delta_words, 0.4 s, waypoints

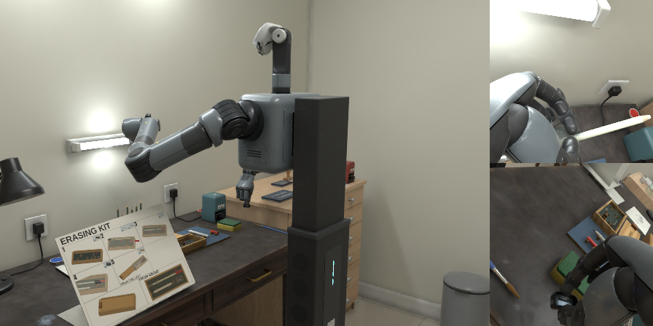R 10 600 2158, -2 100 1, -43 0 -90, 1, tips 15 34 123, 25 60 124, 6 45 64, -13 42 57. L -362 354 1923, 63 64 44, 74 -35 -57, 0, tips 17 -35 108, 24 -52 110, 6 -45 63, -14 -43 57. Base. Camera 696, 0 19 98, 100 0 0

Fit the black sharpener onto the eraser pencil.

R left 21 up 34 near 7 tipnear 2 cw 24 tipleft 3 close 1t503514496i499487495m500500500r500499500 L right 12 down 16 away 14 tipaway 0 open 1t504489494i499511492m500499499r500499500 B500500500
